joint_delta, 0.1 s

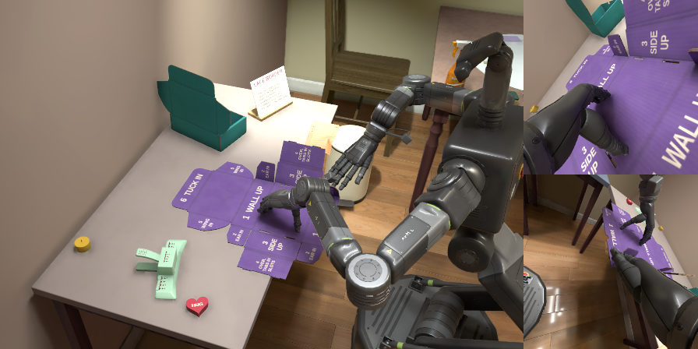R joints 81 29 -79 125 65 -66 22, 358 37 832, 1 0 -100, 29 96 0, 27, tips 55 104 74, 26 141 100, 3 152 103, -17 145 97, -39 121 88. L joints 52 75 -48 122 58 -59 34, 473 310 815, 3 -1 -100, -97 23 -3, 96, tips 15 12 122, 21 -105 124, 4 -107 125, -12 -106 122, -28 -104 102. Torso joints 188. Base. Camera -34 1243 1861, 41 -65 -64, -84 -54 2

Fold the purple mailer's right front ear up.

R479447478474451501529502t500500500i501503495m502503497r500500501l500502497 L494496493495500500497493t499495501i500500500m502509502l500500500 B500500500
